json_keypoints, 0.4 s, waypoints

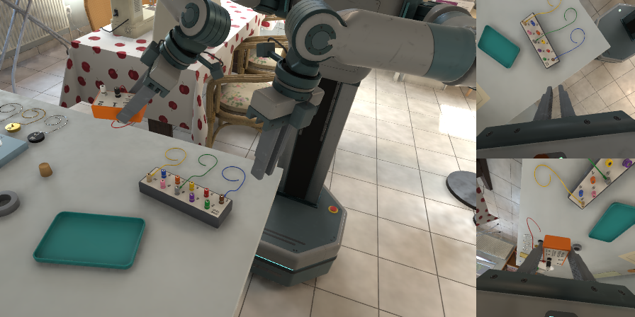R 656 -340 207, 15 -62 -77, 92 37 -13, 59. L 692 -14 192, 7 -12 -99, -90 42 -11, 16. Camera 1146 86 588, -73 -24 -63, -39 92 9
{"right": {"points": [638.2, -265.4, 299.1, 619.2, -354.8, 211.7, 692.2, -325.2, 201.7]}, "left": {"points": [684.0, -0.3, 311.0, 676.1, -6.6, 190.1, 708.5, -21.9, 194.1]}}

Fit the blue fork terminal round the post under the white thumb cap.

{"right": {"points": [549.3, -252.7, 306.9, 568.8, -343.1, 222.9, 607.9, -289.4, 202.9]}, "left": {"points": [662.0, -24.1, 291.4, 661.2, -42.3, 171.4, 696.7, -37.8, 175.9]}}
